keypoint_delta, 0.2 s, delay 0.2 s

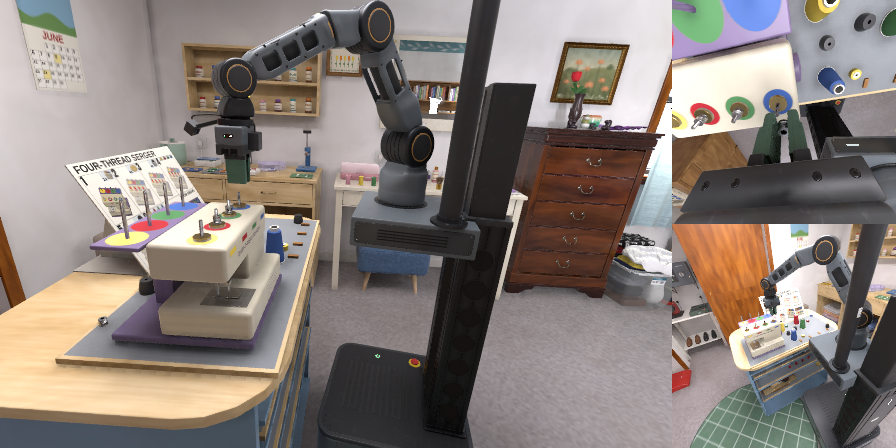R -198 140 674, 0 100 0, 4 0 100, 13. Base. Camera 406, 2 33 94, 100 -5 0

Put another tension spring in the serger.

R499512490500500513499500487 B500500500
